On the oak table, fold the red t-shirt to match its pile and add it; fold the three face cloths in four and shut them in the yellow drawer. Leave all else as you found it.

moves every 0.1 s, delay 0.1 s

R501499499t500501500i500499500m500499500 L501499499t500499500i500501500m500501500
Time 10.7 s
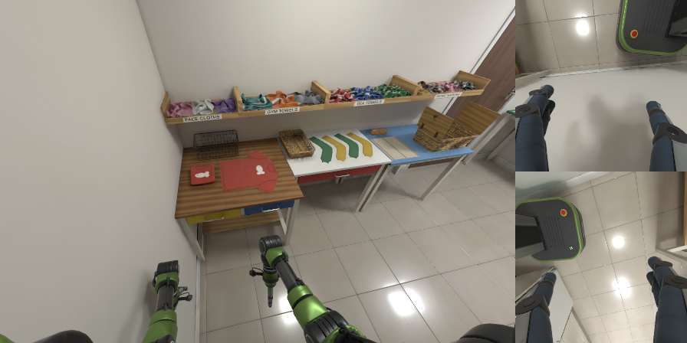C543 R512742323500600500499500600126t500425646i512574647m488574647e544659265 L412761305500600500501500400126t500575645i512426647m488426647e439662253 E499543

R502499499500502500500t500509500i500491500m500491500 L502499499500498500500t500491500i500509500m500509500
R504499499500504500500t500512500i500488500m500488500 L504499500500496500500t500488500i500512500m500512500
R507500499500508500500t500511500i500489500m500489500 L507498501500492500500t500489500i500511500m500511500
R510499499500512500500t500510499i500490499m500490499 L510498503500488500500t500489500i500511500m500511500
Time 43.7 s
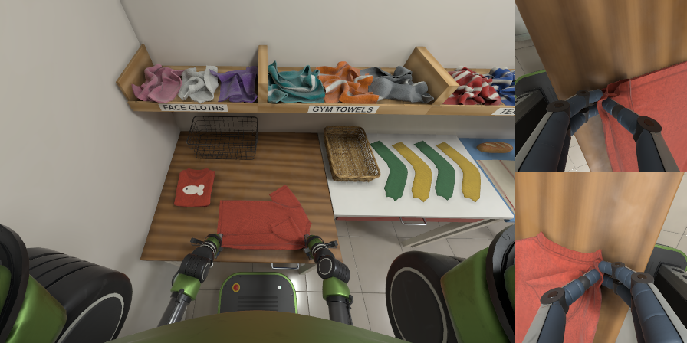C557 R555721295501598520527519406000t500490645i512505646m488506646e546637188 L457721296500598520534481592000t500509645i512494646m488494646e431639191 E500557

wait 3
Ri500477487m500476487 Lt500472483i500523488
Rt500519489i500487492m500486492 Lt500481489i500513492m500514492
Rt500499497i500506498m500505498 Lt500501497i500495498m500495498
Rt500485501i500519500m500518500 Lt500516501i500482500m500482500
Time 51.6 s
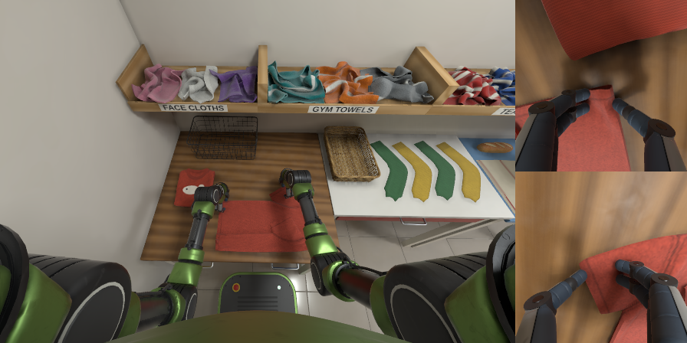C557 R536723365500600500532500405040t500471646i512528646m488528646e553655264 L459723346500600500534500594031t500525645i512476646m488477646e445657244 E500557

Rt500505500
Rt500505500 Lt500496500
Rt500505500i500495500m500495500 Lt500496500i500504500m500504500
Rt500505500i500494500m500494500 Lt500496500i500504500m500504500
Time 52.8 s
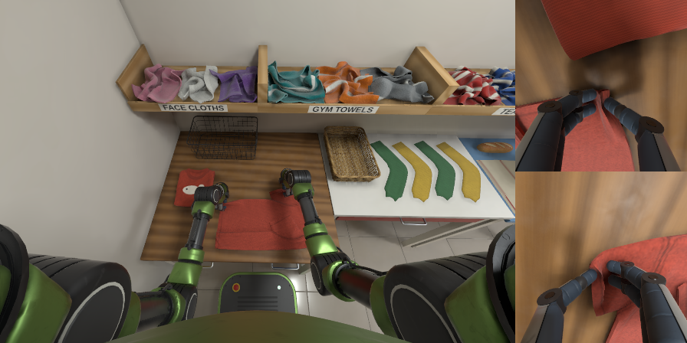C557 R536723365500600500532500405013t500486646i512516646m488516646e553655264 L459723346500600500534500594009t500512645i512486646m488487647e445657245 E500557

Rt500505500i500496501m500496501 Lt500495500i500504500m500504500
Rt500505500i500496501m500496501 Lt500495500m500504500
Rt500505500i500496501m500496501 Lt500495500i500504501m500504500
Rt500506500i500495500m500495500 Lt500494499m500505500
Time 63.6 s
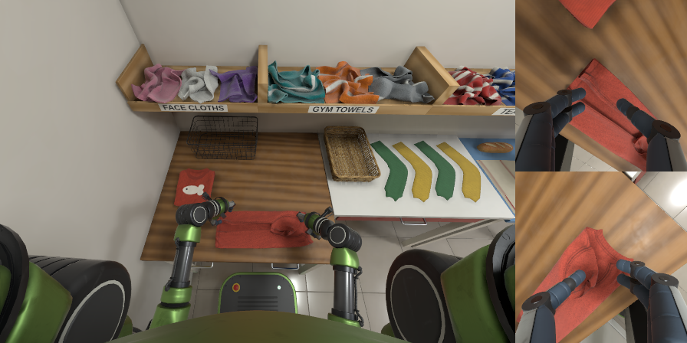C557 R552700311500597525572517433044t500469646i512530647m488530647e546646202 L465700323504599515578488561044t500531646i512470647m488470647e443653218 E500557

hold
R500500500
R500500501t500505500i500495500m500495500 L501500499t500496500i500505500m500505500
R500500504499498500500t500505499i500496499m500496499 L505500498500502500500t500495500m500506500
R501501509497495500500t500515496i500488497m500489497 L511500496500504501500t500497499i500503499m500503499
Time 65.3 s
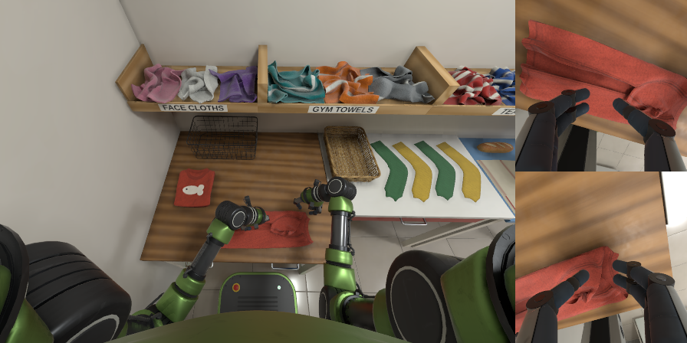C557 R553703331499600499596500473033t500474645i512524646m488524647e555657243 L499700313500599511597497523033t500526646i512476646m488476647e436655230 E500557

R500504499496492500500 L545502488499507500500
R500503499497494500500 L546503488500505500500
R500504498497495500500 L548504488500505500500
R500504499497496501500 L549505488500505500500
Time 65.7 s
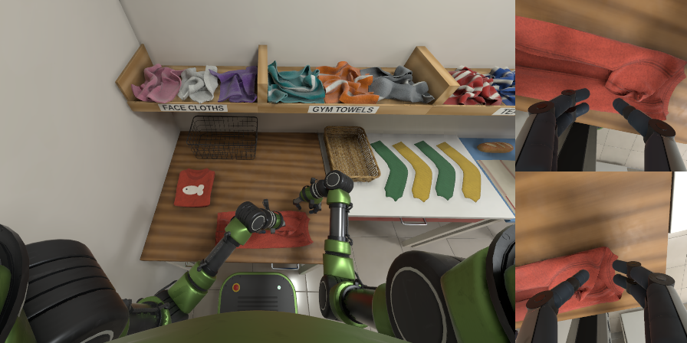C557 R553704332500600493599499484033t500474645i512524646m488524647e556657248 L514701309500600510599499513033t500526646i512476646m488476647e439656238 E500557

R500504499497496501500 L549506489500505500500
R500505498498496501500 L548508489500505500500
R499505497498495500500 L546509490500505499500
R499507497498495500500 L544510491500504499500
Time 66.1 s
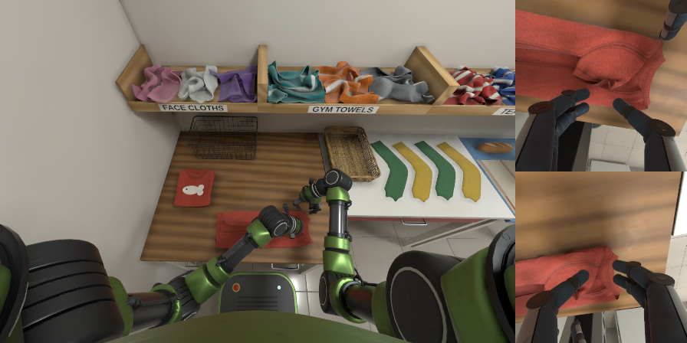C557 R553706332500599490599499490033t500474645i512524646m488524647e556656251 L532704305499600510600500507033t500526646i512476646m488476647e446657245 E500557

R499508497497495500500 L539512492500504500500
R499509498497496501500 L535514494500505500500
R499513498498496501500 L530517496
R499519498 L524521497500503499500
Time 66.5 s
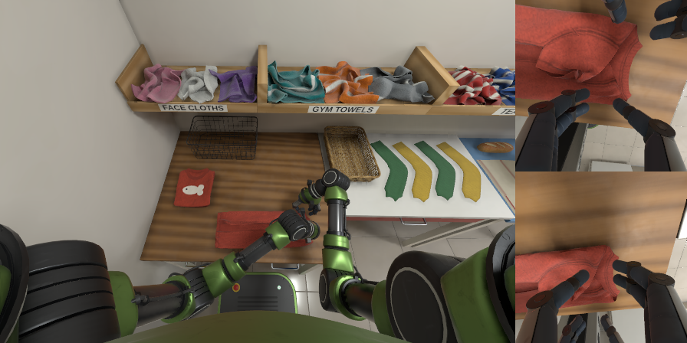C557 R553709331500599486600499496033t500474645i512524646m488524647e556656252 L546708303500600510600500501033t500526646i512476646m488476647e456656251 E500557

R500526497499498500500 L517527498
R499531497 L511531498
R499529497 L505529499
R499523498 L501523499500500500500
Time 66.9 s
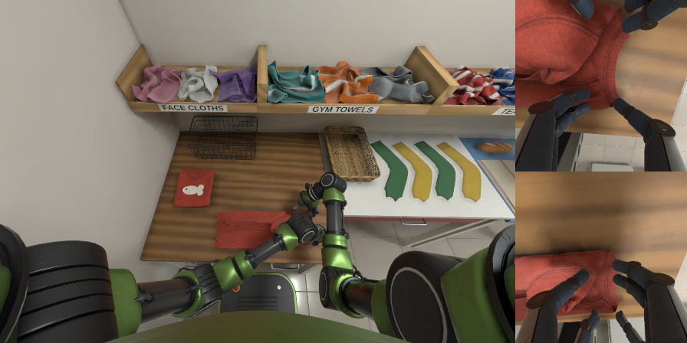C557 R552716329500599485600500497033t500474645i512524646m488524647e555655252 L552716301500600510600500498033t500526646i512476646m488476647e459654253 E500557

L499513500
R500505499
R500503499i500500501
hold
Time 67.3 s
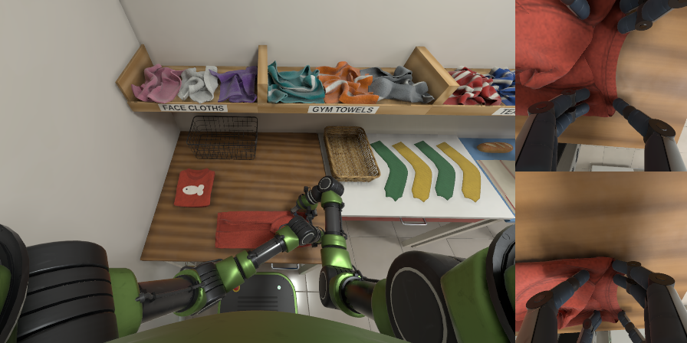C557 R553723330500599485600500499033t500475645i512524646m488524647e557656254 L554723302500600510600500499033t500526646i512476646m488476646e463654255 E500557

Ri500500501 Lm500499501
Rt500503501i500497501m500495500 L499503499t500495500i500504500m500503501
Rt500504501i500496501
Rt500504500m500495499 Lt500495500i500505500
Rt500505500i500495500m500494500 Lt500495500i500505500m500500501
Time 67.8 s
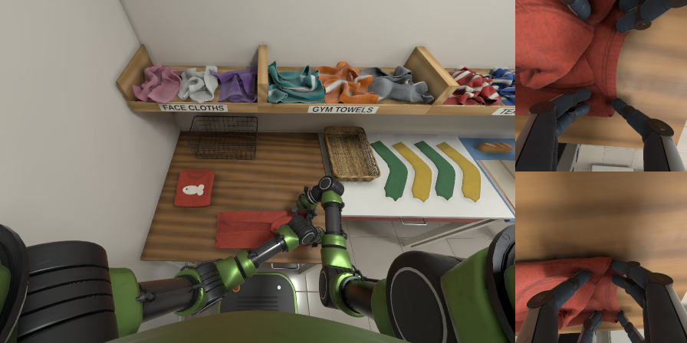C557 R553723331500599485600500499030t500476646i512523647m488521647e557656254 L554723303500600510600500499028t500523646i512478646m488477646e463654255 E500557

Rt500506500i500495500m500495500 Lt500495500i500505500m500499501
Ri500495500 Lt500495500i500505500
Rt500505500i500495500m500495500 Lt500494500i500505500
Rt500499500i500495500m500495500 Lt500494500i500505500
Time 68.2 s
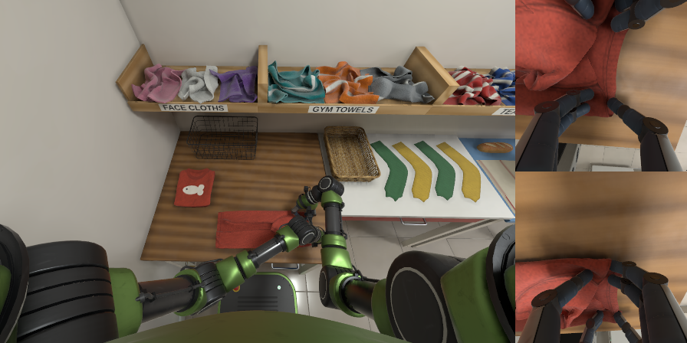C557 R553723331500599485600500499020t500480646i512518646m488516647e557656254 L554722302500600510600500499020t500517646i512482647m488477646e463654255 E500557

Rt500499500i500495500m500495500 Lt500494500i500505500
Ri500495500m500495500 Lt500494500i500506500
Ri500496500m500495500 Lt500494500i500506500
Ri500496501m500495500 Lt500494499i500506499
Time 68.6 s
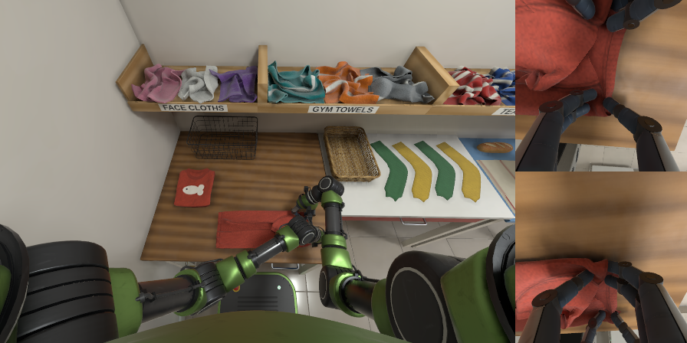C557 R553723331500599485600500499014t500481645i512513646m488511647e557656254 L554722302500600510600500499013t500511646i512486647m488477646e463654255 E500557

Ri500496500m500494499 Lt500493499i500507499
Ri500496500m500494499 Lt500494499i500506499
Ri500495500m500495500 Lt500494500i500505500
Rm500496500 Li500506500
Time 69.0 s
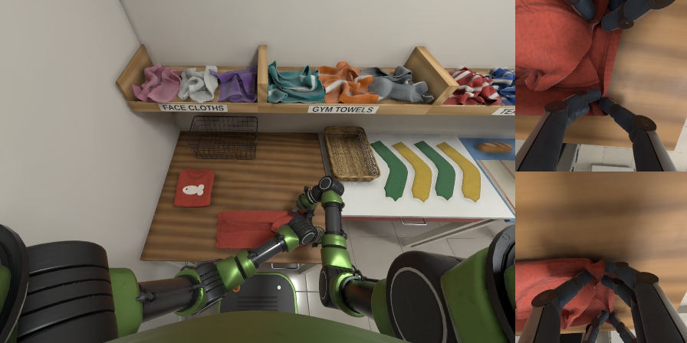C557 R553723331500599485600500499010t500480645i512509646m488505646e557656254 L554722302500600510600500499004t500505646i512491647m488476646e463654255 E500557

Ri500496500m500496500 Lt500499499i500507499
Ri500496500m500497500 Li500506499
Ri500496500 Lt500486493i500512494m500509498
Ri500496500 Lt500475485i500520489m500518494
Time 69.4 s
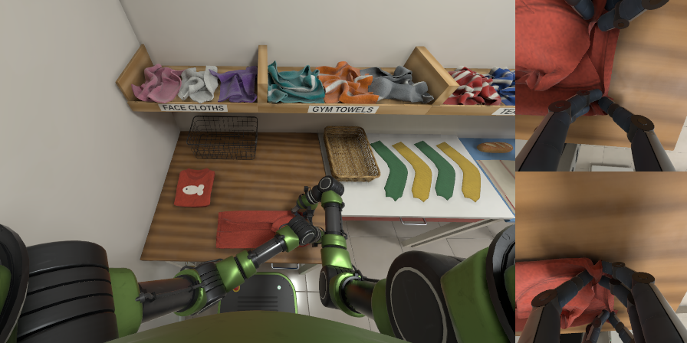C557 R553723331500599485600500499006t500480645i512505646m488501647e557656254 L554722302500600510600500499004t500505646i512493648m488476646e463654255 E500557

Rt500504499i500497499m500495498 Lt500468478i500526484m500524490
Rt500516494i500489494m500486493 Lt500473480m500519492
Rt500527487i500481489m500479487 Lt500476483m500515494
Rt500529485i500479487m500478486
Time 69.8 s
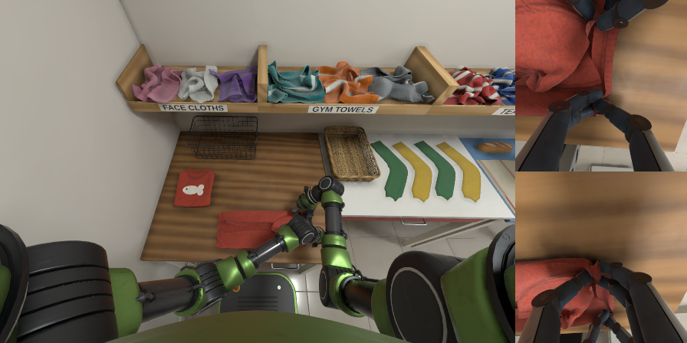C557 R553723330500599485600500499001t500482645i512502646m488498646e557656254 L554723302500599510600500499000t500497643i512494647m488485644e463654255 E500557

Rt500526486
Rm500480487
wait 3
R499497499 L498498499
R499492499500500499500 L497493499500500499500
R497485499500500498500 L496486499i500525486
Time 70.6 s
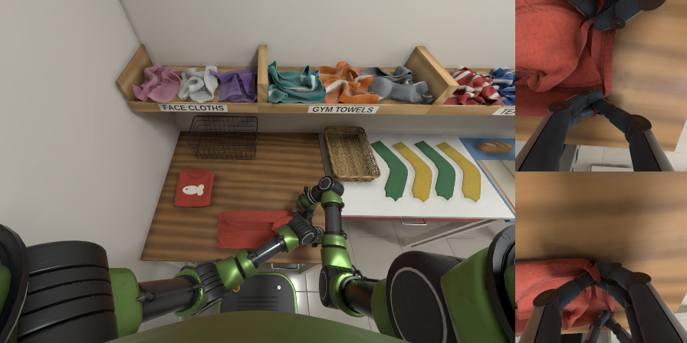C557 R553723330500599485600500498000t500485643i512501645m488497645e557656254 L554722302500599510600500499000t500497643i512494647m488485644e463654255 E500557

R496478499500500497500i500481489 L495479499499500498500
R493473499500500496500 L493474499499500497500
R492472499500501496500 L491472499499501497500
R490472499500500497500 L490472498499501497500
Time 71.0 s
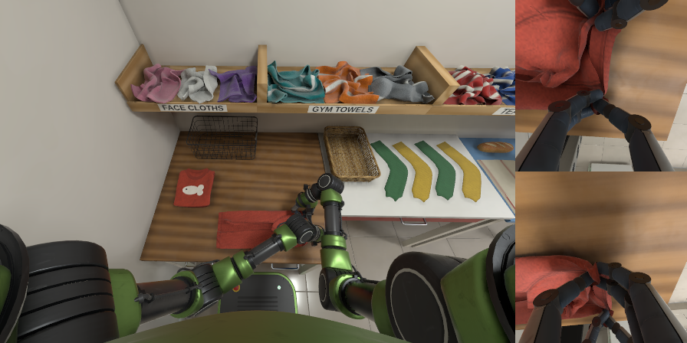C558 R551715329503599485600497497000t500485643i512500645m488497645e554655252 L552715301503600509600498498000t500497642i512494647m488485644e458654253 E500557

R489472500499500497500 L489472499
R487473500499500497500 L486474499499500498500
R484474500500500497500 L484474500499500497500
R482475499500500497500 L481475499
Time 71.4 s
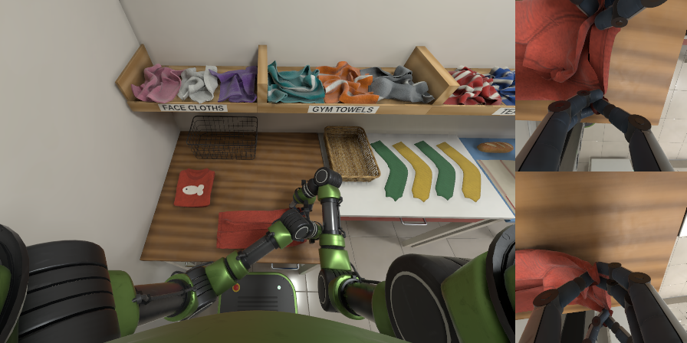C557 R548707330507599484600493498000t500485643i512500645m488497645e556656253 L549707302506599508600495498000t500497642i512494647m488485644e456656251 E500557

R480476499500500496500 L479476499500500497500
R478478500 L478478499
R477479500499500497500 L477480499499500498500
R477481499499500497500 L476481500499500498500
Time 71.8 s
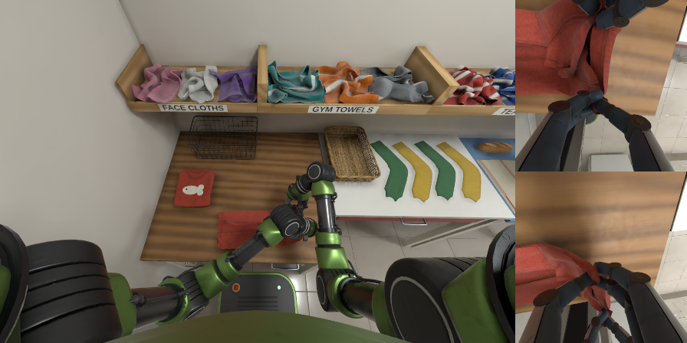C557 R542698330511598484599489498000t500485643i512500645m488497645e555656253 L542698302509599508600491498000t500497642i512494647m488485644e450656248 E500557

R476482500499500497500 L476482500499500498500
R475483500500500497500 L474484499499500498500
R475484500500500497500 L474485499499500498500
R475486499 L474487499500500498500
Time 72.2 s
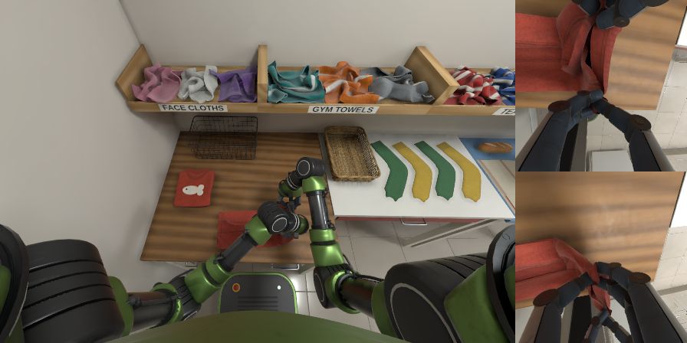C557 R533691330515597483599485497000t500485643i512500645m488497645e552655255 L533691302512599506599488497000t500497642i512494647m488485644e444656245 E500557

R477488499500501498500 L476488499500500498500
R481491499 L480491499
R486493499500500499500 L485494499
R491496499 L491497499
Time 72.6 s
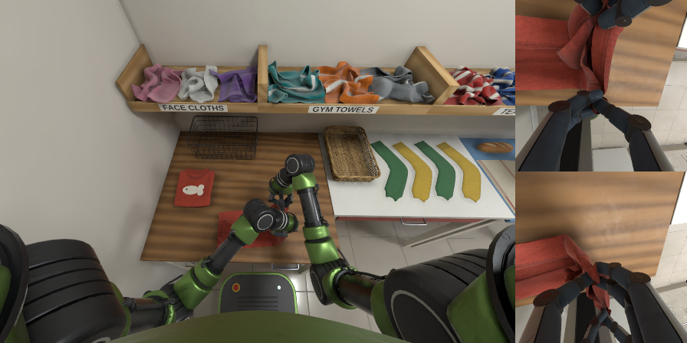C557 R526688330518597483598482498000t500485643i512500645m488497645e552655259 L526687302515599506599485498000t500497642i512494647m488485644e441656240 E500557

L497498499500500500500
hold
hold
hold
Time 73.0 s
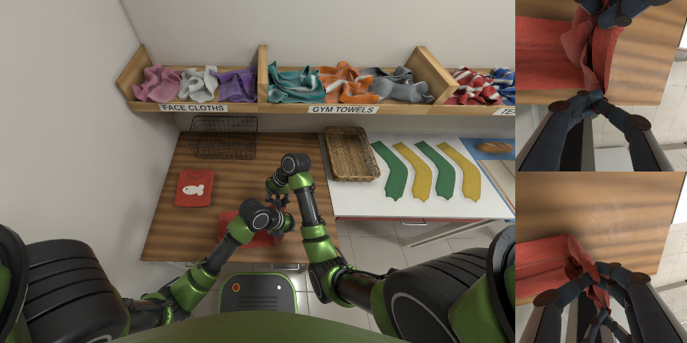C557 R524687330518597483598482498000t500485643i512500645m488497645e551655260 L524687302515599506599485498000t500497642i512494647m488485644e440656239 E500557

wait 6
R499499499 L499500499
R495498499500500499500 L495498499500500499500
R490496499 L490497499
R484494499500500498500 L483494499499500498500
R478492499500500498500 L477493499
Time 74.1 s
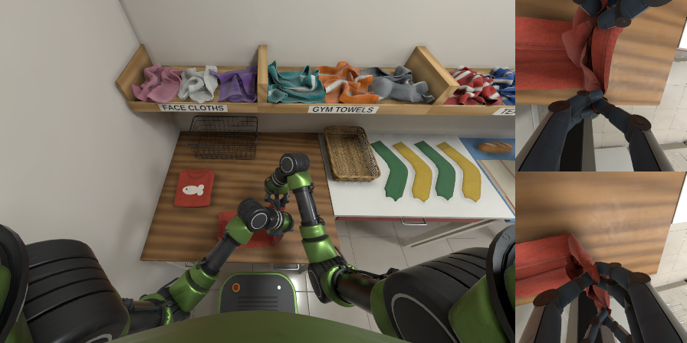C557 R522686330519597483598481498000t500485643i512500645m488497645e550655260 L522686302516599506599485498000t500497642i512494647m488485644e439656238 E500557

R473492499500500497500 L472492500499500498500
R470493499500500497500 L469493500500501498500
R468494500500500497500 L467495499500501498500
R468496500500500497500 L466497499499500498500
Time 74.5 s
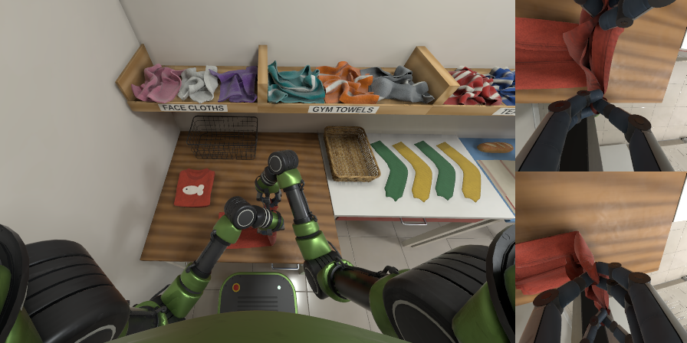C557 R514684330522596483597478498000t500485643i512500645m488497645e548654263 L513684303518598505598482498000t500497642i512494647m488485644e437656233 E500557

R468498499499501497500 L466499499499500498500
R467500499 L466500499499500498500
R467501500500500498500 L466501500500500498500
R467502500500500497500 L466502499500500498500
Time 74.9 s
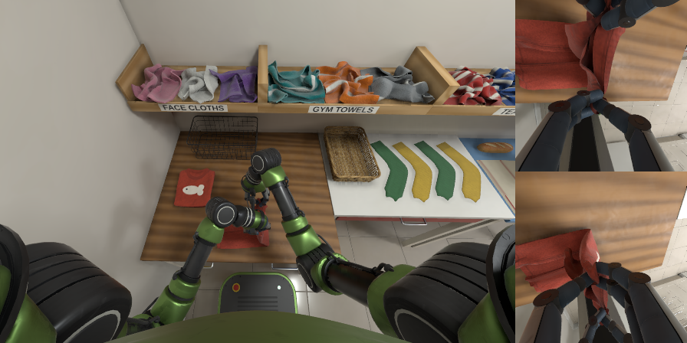C557 R502683330525595482596474498000t500485643i512500645m488497645e543653268 L501683303521598504598479498000t500497642i512494647m488485644e436654226 E500557

R468503499500500497500 L467503499500500498500
R468504499500500497500 L467505499499500498500
R468505499500500497500 L468506499499500498500
R469507500500500497500 L468508499499500498500
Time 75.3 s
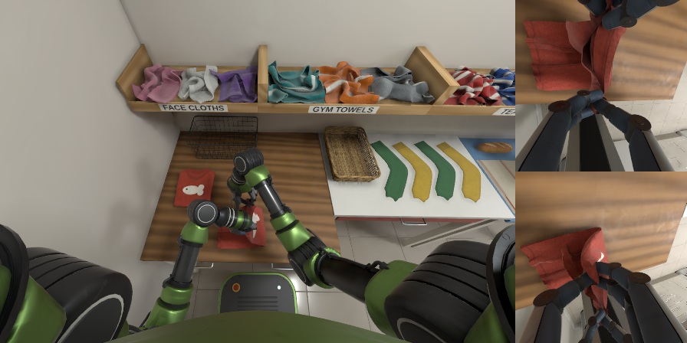C557 R491684331529594481595470498000t500485643i512500645m488497645e537651271 L490684303524597504597476498000t500497642i512494647m488485644e439653219 E500557

R469509500500500497500 L468510499499500497500
R470512500500500497500 L469512500
R471514499500500497500 L470514500499501498500
R472516499500500498500 L471516499499501498500
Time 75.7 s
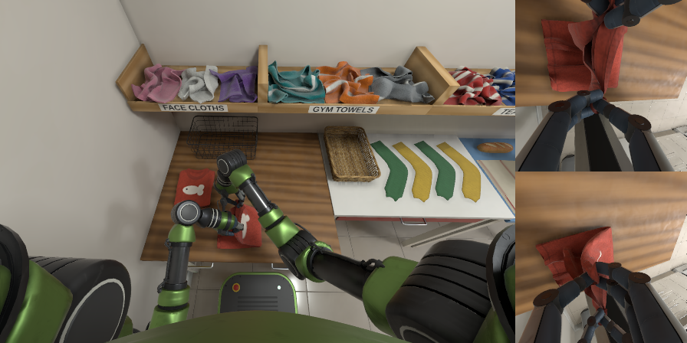C557 R480688331533592481594466498000t500486643i512500645m488497645e530648275 L478688303528596503596472498000t500497642i512494647m488485644e445653216 E500557

R473518499500500497500 L472518499499500498500
R474519499500500497500 L473520499499500498500
R475521500500500497500 L475522500499500498500
R477524500500500497500 L476524500499500497500
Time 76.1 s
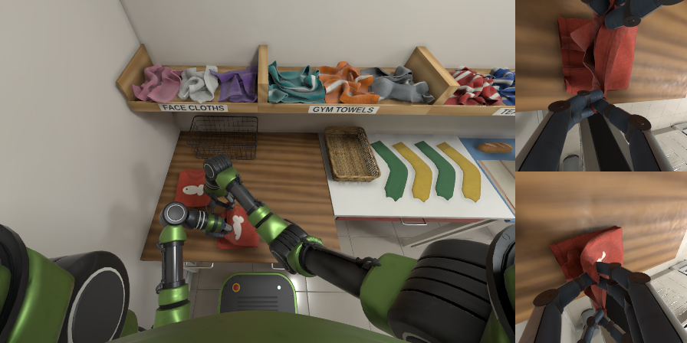C557 R470694331537591480592462498000t500486643i512500645m488497645e524644278 L468694303531595501595469498000t500497642i512494647m488485644e450653218 E500557

R480526500500500497500 L479525499500500497500
R483527499500500497500 L482527499499500497500
R486528499500500497500 L486528499499500498500
R489529499500500497500 L488529499499501498500
